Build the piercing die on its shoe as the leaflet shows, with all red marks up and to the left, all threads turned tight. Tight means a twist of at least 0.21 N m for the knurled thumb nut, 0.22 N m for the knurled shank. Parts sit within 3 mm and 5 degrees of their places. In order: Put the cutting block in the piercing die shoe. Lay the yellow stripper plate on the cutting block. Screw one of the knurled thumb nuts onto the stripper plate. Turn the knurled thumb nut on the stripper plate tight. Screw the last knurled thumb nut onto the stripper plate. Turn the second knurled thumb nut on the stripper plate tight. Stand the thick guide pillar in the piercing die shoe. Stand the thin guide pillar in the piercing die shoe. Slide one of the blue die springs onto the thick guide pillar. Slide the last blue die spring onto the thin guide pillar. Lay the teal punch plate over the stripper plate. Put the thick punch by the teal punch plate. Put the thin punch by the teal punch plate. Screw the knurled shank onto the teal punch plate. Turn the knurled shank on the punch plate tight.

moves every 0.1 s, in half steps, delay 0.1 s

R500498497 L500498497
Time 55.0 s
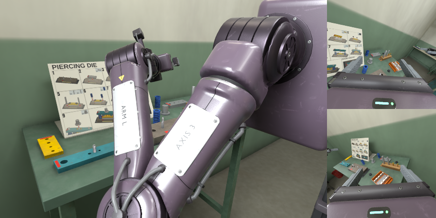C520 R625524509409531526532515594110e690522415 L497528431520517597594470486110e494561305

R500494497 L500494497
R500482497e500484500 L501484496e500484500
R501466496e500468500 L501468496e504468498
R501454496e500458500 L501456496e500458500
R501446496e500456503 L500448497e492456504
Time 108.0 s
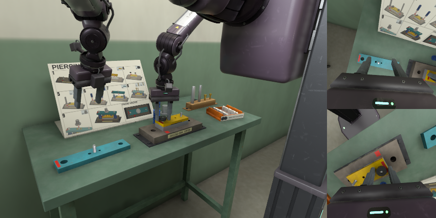C520 R501582445500600500403500474038e547464481 L441556407475594523567499574060e465477319

R503498500
hold
hold
hold
hold
R503498500500508500500
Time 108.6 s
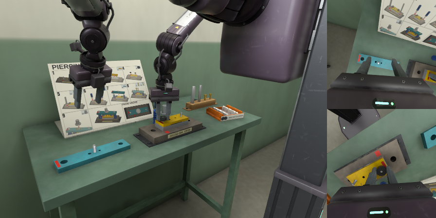C520 R501582445500600500403500474028e546464481 L441556407475594523567500574060e465477319

R503498500500546500500
R503498500500588500500
R503498500499606502500
R503498500499608502500
R503498500500608500500
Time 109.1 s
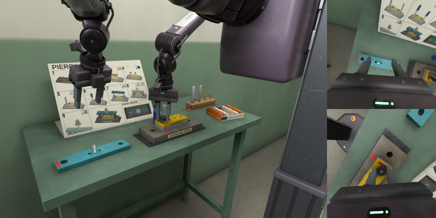C520 R501582445500600500404500529028e548470485 L441556407475594523567499574060e465477319

R503498500500608500500
R503498500499608502500
R503498500500610500500
R503498500500608500500
R503498500502608501500e505528503
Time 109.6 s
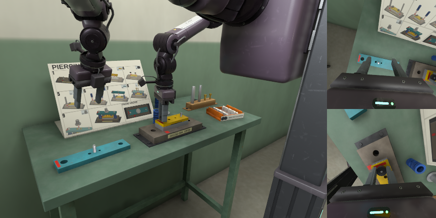C520 R501582445500600500477500597028e551481489 L441556407475594523567499574060e465477319

R504498498502608501500
R504498498500608500500e503514502
R504498498500608500500e498506496
R504498498500608500500e498498496 Le497494508
R504498498499608502500e500500500
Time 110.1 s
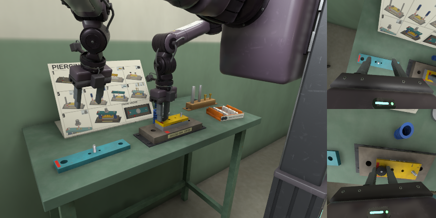C520 R501583445500600501573500569028e552486490 L441556407475594523567499574060e465477319

R504498498500608500500e497502498
R504498498500608500500e496504495
R504498498500608500500e496502495
R504498498500608500500e496502495
R504498498500610503500e498502499 Le497504505
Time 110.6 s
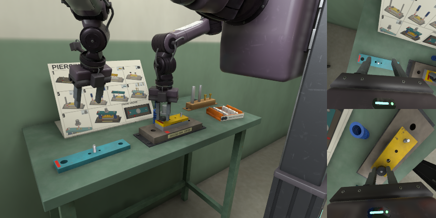C520 R501583445500600501596500472028e552486490 L441556408475594523567500574060e465476319

R502498497500610500500e498494499
R501498498500608500500e498500499
R501498498499608502500e500502500
R501498498499608502500e502506501
R501498498500608500500
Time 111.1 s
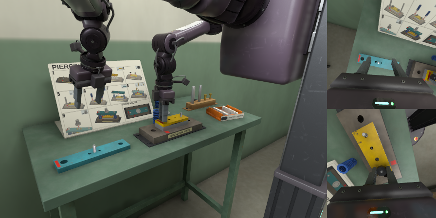C520 R501583445501600500514500401028e552486490 L441556407475594524567499574060e465477319

R501498498500602500510
R503498500500562503500e501516498
R503498500500522503500
R503500500500504500500
hold
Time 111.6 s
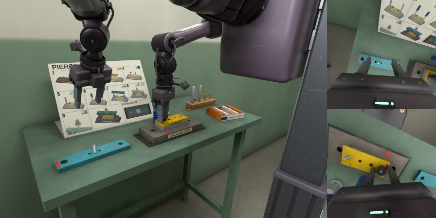C520 R501582445500600500456500410038e553490491 L441556407475594523567499574060e465477319

hold
hold
hold
hold
R504496501
hold
